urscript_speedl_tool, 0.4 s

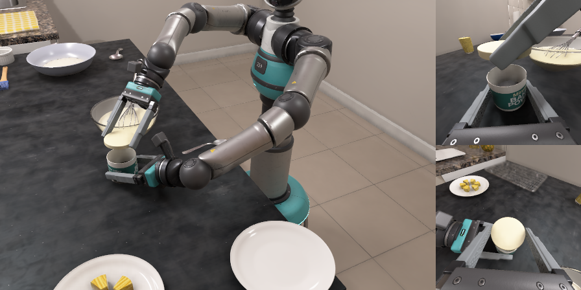R -227 507 769, -39 62 -68, -87 0 50, 74. L -234 594 769, -83 29 47, 49 0 87, 68. Camera 1467, 1 56 83, 100 -1 0

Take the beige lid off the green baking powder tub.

speedl(in_tool([-0.088, 0.000, -0.190, 0.02, 0.01, -0.01]), a=5) # right
rq_move(52) # right
speedl(in_tool([-0.001, 0.000, -0.006, 0.00, 0.00, 0.00]), a=5) # left
rq_move(0) # left
